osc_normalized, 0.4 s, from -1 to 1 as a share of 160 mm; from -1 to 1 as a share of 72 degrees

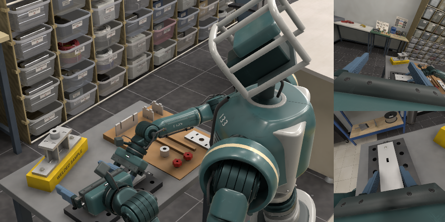R 471 -4 46, 29 70 -65, 92 -38 0, 55. L 395 318 363, 87 -46 -18, -46 -89 3, 110. Base. Camera -78 1122 1124, 27 -80 -54, -95 -31 0

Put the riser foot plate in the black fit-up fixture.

[0.005, 0.005, -0.071, 0.000, 0.000, 0.000, 0.17, 0.000, 0.000, 0.000, 0.000, 0.000, 0.000, -1.00, 0.000, 0.000, 0.000]
